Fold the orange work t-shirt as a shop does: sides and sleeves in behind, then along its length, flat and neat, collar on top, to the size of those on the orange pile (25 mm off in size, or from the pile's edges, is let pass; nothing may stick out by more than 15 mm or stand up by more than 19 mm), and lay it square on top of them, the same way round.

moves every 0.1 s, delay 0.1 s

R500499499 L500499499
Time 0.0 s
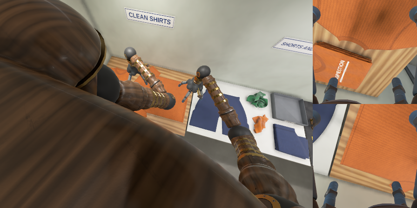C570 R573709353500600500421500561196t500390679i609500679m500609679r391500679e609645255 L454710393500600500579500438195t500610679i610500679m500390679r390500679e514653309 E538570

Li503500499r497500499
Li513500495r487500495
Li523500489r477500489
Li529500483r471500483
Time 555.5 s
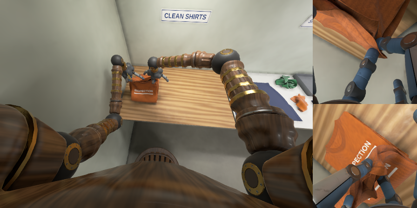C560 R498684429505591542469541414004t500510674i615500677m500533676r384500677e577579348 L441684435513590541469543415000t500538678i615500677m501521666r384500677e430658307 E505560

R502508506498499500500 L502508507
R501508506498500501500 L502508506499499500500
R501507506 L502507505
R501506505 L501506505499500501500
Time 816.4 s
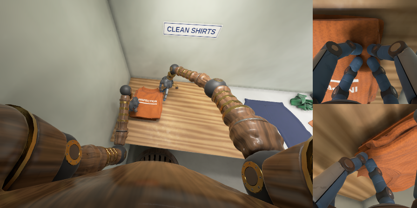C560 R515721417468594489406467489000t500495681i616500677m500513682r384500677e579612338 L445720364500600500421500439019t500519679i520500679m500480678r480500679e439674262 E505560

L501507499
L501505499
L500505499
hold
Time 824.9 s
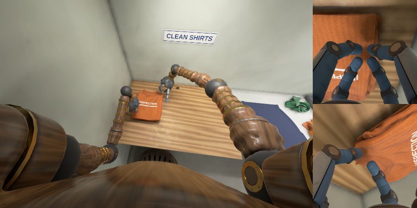C560 R517722417468594489406467489020t500480679i646500657m500520679r354500658e580612337 L445722364500600500421500439019t500519679i520500679m500480678r480500679e426673263 E505560

B500497500
B500487500
B500472500
B500461500
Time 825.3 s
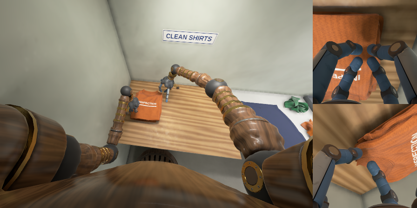C560 R519722417469594489406468489020t500480679i646500657m500520679r354500658e581612337 L447722364501600500421501439019t500519679i520500679m500480678r480500679e427673263 E505560

B500458500
B500466500
B500481500
hold
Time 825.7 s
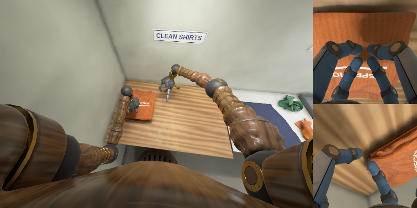C560 R516722417467594489406466490020t500480679i646500657m500520679r354500658e575612338 L444721364499600500421500439019t500519679i520500679m500480678r480500679e421673263 E505560

R490498499
hold
hold
hold
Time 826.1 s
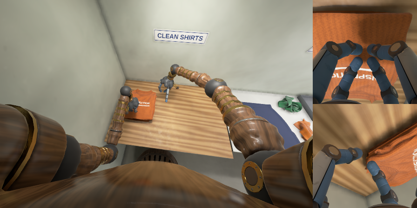C560 R518721417469594489406468489020t500480679i646500657m500520679r354500658e582612337 L446722364501600500421501439019t500519679i520500679m500480678r480500679e428673263 E505560

L506498497
hold
hold
hold
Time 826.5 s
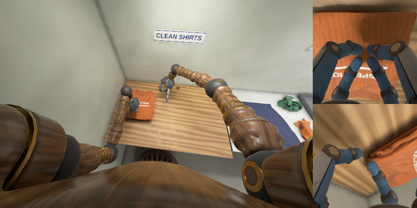C560 R517721417468594489406467489020t500480679i646500657m500520679r354500658e579612338 L445721364500600500421500439019t500519679i520500679m500480678r480500679e425673263 E505560

L498500498
L498500504
L498500510
L498499514
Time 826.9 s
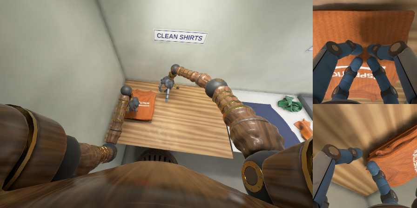C560 R517721417468594489406467489020t500480679i646500657m500520679r354500658e580612338 L445722366500600500421500439019t500519679i520500679m500480678r480500679e425673265 E505560

L497499514
L497499514
L497499514
L497499514
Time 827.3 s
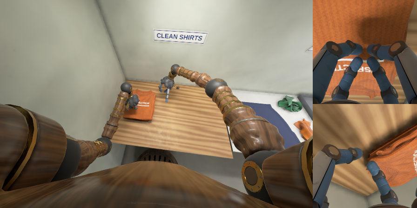C560 R517722417468594489406467489020t500480679i646500657m500520679r354500658e580612337 L444722372500600500421500439019t500519679i520500679m500480678r480500679e416670272 E505560

L497499513
L499499508
hold
hold
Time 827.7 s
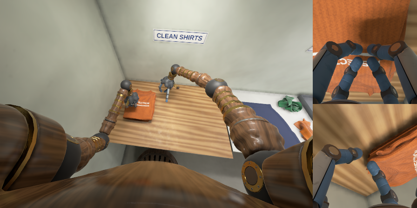C560 R518722417468594489406467489020t500480679i646500657m500520679r354500658e580612337 L443722377500600500421500439019t500519679i520500679m500480678r480500679e411667279 E505560

hold
hold
hold
L501500498
hold
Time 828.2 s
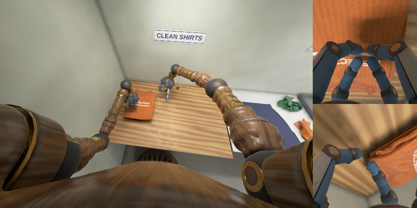C560 R517721417468594489406467489020t500480679i646500657m500520679r354500658e580612337 L443722378500600500421500439019t500519679i520500679m500480678r480500679e411667279 E505560

hold
hold
L499500505
L498500512
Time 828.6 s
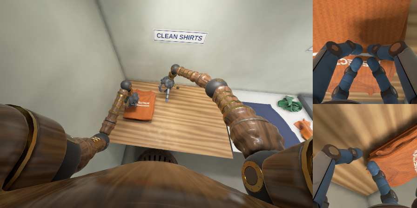C560 R517721417468594489406467489020t500480679i646500657m500520679r354500658e580612337 L443722378500600500421500439019t500519679i520500679m500480678r480500679e412667278 E505560

L497499515
L497499515
L497499515
L497499514
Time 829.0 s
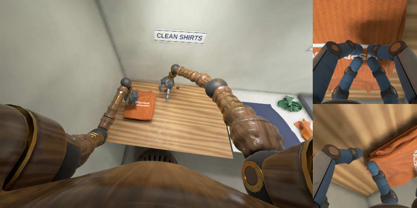C560 R517722417468594489406467489020t500480679i646500657m500520679r354500658e580612337 L442722385500600500421500439019t500519679i520500679m500480678r480500679e408664285 E505560

L497498514
L498498513
L499499507
hold
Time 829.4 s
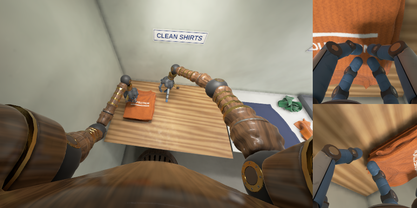C560 R518721417468594489406467489020t500480679i646500657m500520679r354500658e580612337 L441722391500600500421500439019t500519679i520500679m500480678r480500679e406661292 E505560

hold
hold
L499499506
L498499513
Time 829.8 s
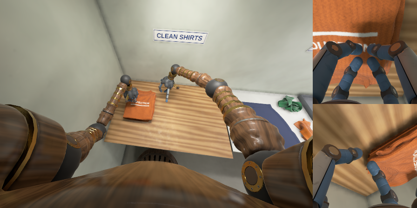C560 R517721417468594489406467489020t500480679i646500657m500520679r354500658e580612337 L441722391500600500421500439019t500519679i520500679m500480678r480500679e406661292 E505560

L497499515
L498500514
L497499514
L498498514
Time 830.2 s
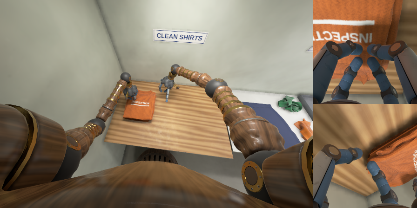C560 R517722417468594489406467489020t500480679i646500657m500520679r354500658e580612337 L439722398500600500421500439019t500519679i520500679m500480678r480500679e405657298 E505560

L498498514
L498499513e497488518
L499499508
hold
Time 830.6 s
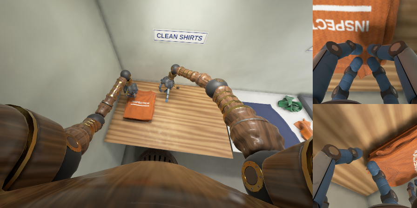C560 R518722417468594489406467489020t500480679i646500657m500520679r354500658e580612337 L438722405500600500421500439019t500519679i520500679m500480678r480500679e404653305 E505560

hold
L500498498
hold
hold
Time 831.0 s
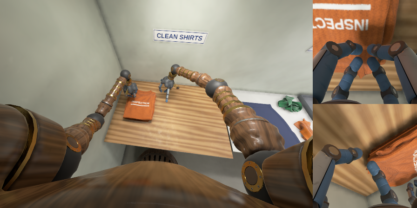C560 R517722417468594489406467489020t500480679i646500657m500520679r354500658e580612337 L438722405500600500421500439019t500519679i520500679m500480678r480500679e403653305 E505560

hold
hold
L501498499
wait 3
L499499506
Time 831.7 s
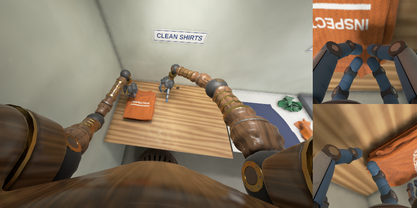C560 R517722417468594489406467489020t500480679i646500657m500520679r354500658e580612337 L438722405500600500421500439019t500519679i520500679m500480678r480500679e403653306 E505560

L498499512
L498499515
L498500514
L497498514
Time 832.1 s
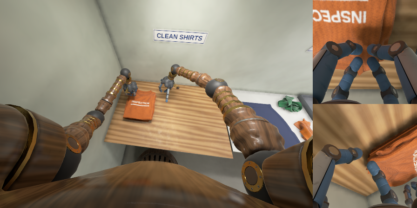C560 R518722417468594489406467489020t500480679i646500657m500520679r354500658e580612337 L437722410500600500421500439019t500519679i520500679m500480678r480500679e404650310 E505560

L498498514
L498498514
L498499512
L499498508
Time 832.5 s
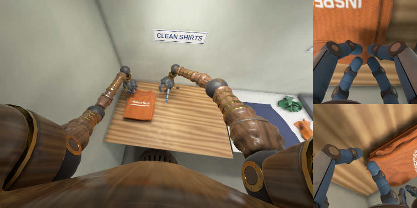C560 R518722417468594489406467489020t500480679i646500657m500520679r354500658e580612337 L436722416500600500421500439019t500519679i520500679m500480678r480500679e404646316 E505560

hold
hold
hold
hold
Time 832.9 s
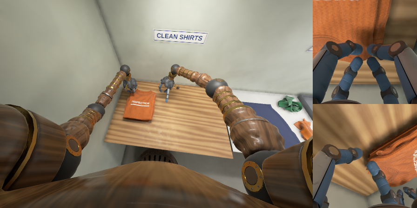C560 R517722417468594489406467489020t500480679i646500657m500520679r354500658e580612337 L435722419500600500421500439019t500519679i520500679m500480678r480500679e405644318 E505560

L501502499
L501504499
R501499498 L501504499
L500503498
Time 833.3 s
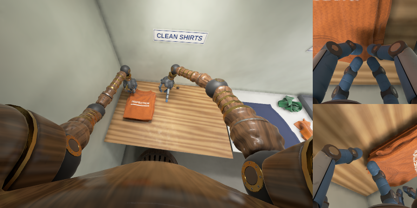C560 R517722417468594489406467489020t500480679i646500657m500520679r354500658e580612337 L435723419500600500421500439019t500519679i520500679m500480678r480500679e405644318 E505560

L501503498500500501500
L501504499
L499509499
L497513499
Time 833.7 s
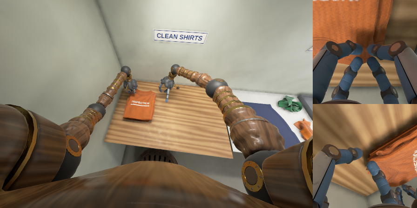C560 R518722417468594489406467489020t500480679i646500657m500520679r354500658e580612337 L435725419500600500421500439019t500519679i520500679m500480678r480500679e406644319 E505560

L497514499
L498512499
L499511498
L500509498
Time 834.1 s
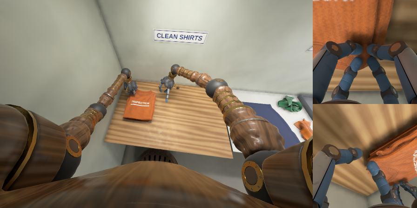C560 R518722417468594489406467489020t500480679i646500657m500520679r354500658e580612337 L434731419500600500421499439019t500519679i520500679m500480678r480500679e407645319 E505560

L501506498
L501505499
hold
hold
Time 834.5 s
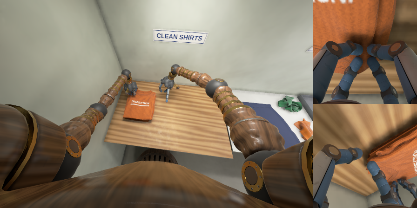C560 R517721417468594489406467489020t500480679i646500657m500520679r354500658e580612337 L434734419500600500421499439019t500519679i519501678m500480678r480500679e408645320 E505560

L500504499
hold
hold
L500495498
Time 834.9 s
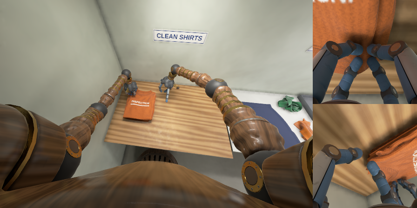C560 R517722417468594489406467489020t500480679i646500657m500520679r354500658e580612337 L434734420500600499421499439019t500519679i519501678m500480678r480500679e408645320 E505560

L500487498
L500483499e494496503
L501480498e494495503
L502483492
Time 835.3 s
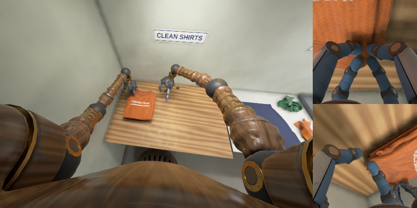C560 R518721417468594489406467489020t500480679i646500657m500520679r354500658e580612337 L434729419499600500421500439019t500519679i520500679m500480678r480500679e406644318 E505560

L505488486
L505493483
L505496484
L505500484
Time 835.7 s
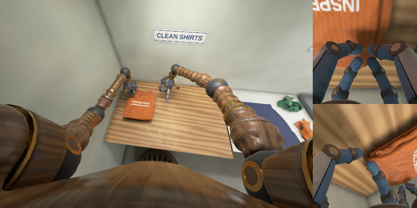C560 R518721417468594489406467489020t500480679i646500657m500520679r354500658e581612337 L435724414499600500421500439019t500519679i520500679m500480678r480500679e404647314 E505560

L504503485
L502508490
L500513496
L500514499
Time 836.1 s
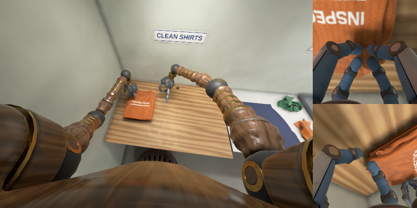C560 R518721417468594489406467489020t500480679i646500657m500520679r354500658e580612337 L436727409500600500421500439019t500519679i520500679m500480678r480500679e404651309 E505560

L500512499
L500510499
L500508499
L500507498
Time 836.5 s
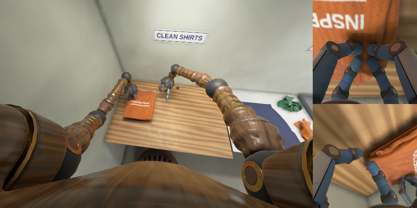C560 R518721417468594489406467489020t500480679i646500657m500520679r354500658e580612337 L436733409499600500421499439019t500519679i520500679m500480678r481500679e406651309 E505560

L500506498
hold
hold
hold
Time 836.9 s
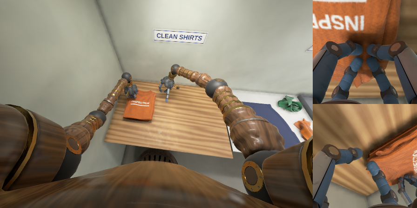C560 R517721417468594489406467489020t500480679i646500657m500520679r354500658e580612338 L436733410499600500421500439019t500519679i519500679m500480678r481500678e406651310 E505560

L501499499t500507500i588500503m500494500r411500503
L501494499t500514500i651500448m500487500r348500448
L500489498t500521500i639500441m500483501r359500442
L500483498t500519500i576500438m500482501r438500459
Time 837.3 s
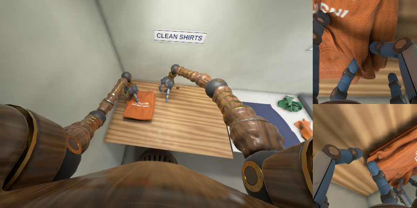C560 R517721417468594489406467489020t500480679i646500657m500520679r354500658e580612337 L436731410499600500421499439037t500529679i630500670m500472678r368500669e406651310 E505560

L499476499t500515500i515500481m500483500r501500500e494493505
L499473499t500513500i495500505m500483500r509500510e493492507
L499472500t500514500i491500510m500483500r508500509e495492508
L500473501t500516500i490500510m500482500e496492509
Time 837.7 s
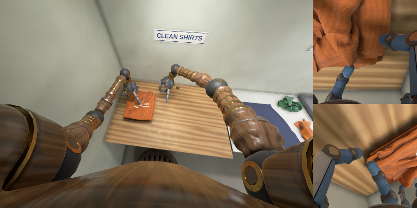C560 R518721417468594489406467489020t500480679i646500657m500520679r354500658e581612337 L436721410499600500421500439080t500550679i655500648m500451679r352500655e403650309 E505560

L499473501t500517500m500482500e496491510
L498475501t500517500m500482500
L499484501t500517500m500482500
Lt500517500m500482500
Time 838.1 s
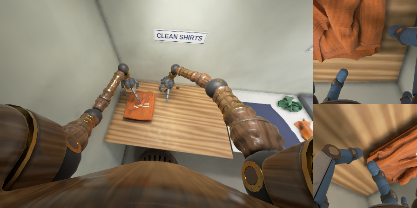C560 R518722417468594489406467489020t500480679i646500657m500520679r354500658e580612337 L435711411499600500421500439124t500572679i643500660m500429679r354500657e401648311 E505560

Lt500517500i505500496m500482500
Lt500515500m500482499
Lt500517500m500482499
Lt500517500i500500499m500482500
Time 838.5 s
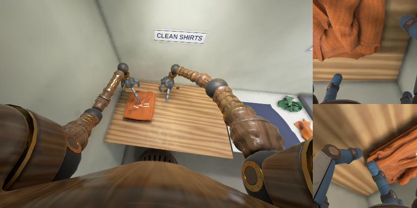C560 R518722417468594489406467489020t500480679i646500657m500520679r354500658e580612337 L435710411499600500421500439169t500594679i646500657m500406679r354500657e401648312 E505560

L500494499t500510501
L499485500t500505500m500494500
L498480501t500504499
L498481501t500502499
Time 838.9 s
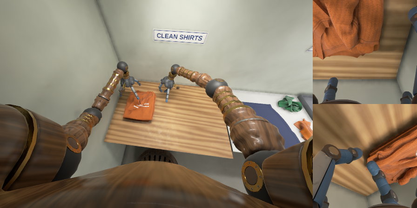C560 R518722417468594489406467489020t500480679i646500657m500520679r354500658e580612337 L434707411499600500421500439195t500608679i645500657m500390679r354500657e400647312 E505560

L498484501i500500501
L498487501
L499492501i500500501
hold
